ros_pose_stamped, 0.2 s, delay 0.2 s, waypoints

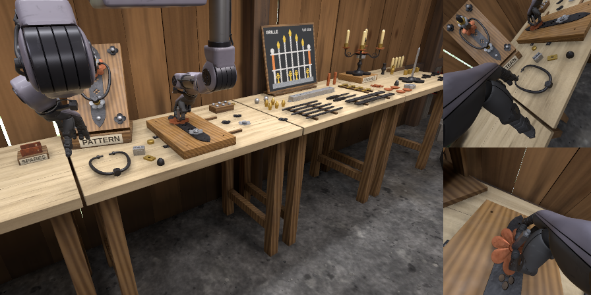R 449 -238 869, -3 23 -97, 99 -12 -6, 10, tips 15 28 109, 22 61 110, 5 45 63, -12 43 56, -28 40 51. L 160 220 974, 0 0 -100, -88 48 0, 96, tips 15 12 123, 26 -105 124, 5 -106 125, -16 -106 122, -40 -102 103. Base. Camera -742 254 1323, 77 -47 -43, -53 -85 -3
right_pose: {position: {x: 0.4486, y: -0.2383, z: 0.8686}, orientation: {x: -0.745, y: -0.656, z: -0.067, w: 0.097}}
right_gripper: {position: 0.0104}
right_thumb: {thumb_x: 0.0152, thumb_y: 0.0279, thumb_z: 0.1094}
right_index: {index_x: 0.0221, index_y: 0.0611, index_z: 0.1103}
right_middle: {middle_x: 0.0050, middle_y: 0.0455, middle_z: 0.0632}
right_ring: {ring_x: -0.0118, ring_y: 0.0428, ring_z: 0.0558}
right_little: {little_x: -0.0277, little_y: 0.0402, little_z: 0.0514}
left_pose: {position: {x: 0.1600, y: 0.2199, z: 0.9735}, orientation: {x: -0.510, y: 0.860, z: 0.000, w: 0.001}}
left_gripper: {position: 0.0960}
left_thumb: {thumb_x: 0.0150, thumb_y: 0.0120, thumb_z: 0.1231}
left_index: {index_x: 0.0259, index_y: -0.1054, index_z: 0.1244}
left_middle: {middle_x: 0.0050, middle_y: -0.1062, middle_z: 0.1253}
left_ring: {ring_x: -0.0161, ring_y: -0.1063, ring_z: 0.1217}
left_little: {little_x: -0.0397, little_y: -0.1020, little_z: 0.1032}
base: {forward: 0.0000, left: 0.0000, turn_left: 0.000}

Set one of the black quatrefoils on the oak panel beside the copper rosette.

right_pose: {position: {x: 0.4474, y: -0.2382, z: 0.9211}, orientation: {x: -0.750, y: -0.651, z: -0.067, w: 0.097}}
right_gripper: {position: 0.0140}
right_thumb: {thumb_x: 0.0151, thumb_y: 0.0266, thumb_z: 0.1085}
right_index: {index_x: 0.0222, index_y: 0.0664, index_z: 0.1093}
right_middle: {middle_x: 0.0050, middle_y: 0.0435, middle_z: 0.0703}
right_ring: {ring_x: -0.0118, ring_y: 0.0418, ring_z: 0.0608}
right_little: {little_x: -0.0268, little_y: 0.0382, little_z: 0.0565}
left_pose: {position: {x: 0.1599, y: 0.2198, z: 0.9742}, orientation: {x: -0.514, y: 0.858, z: 0.000, w: 0.001}}
base: {forward: 0.0001, left: 0.0000, turn_left: 0.000}
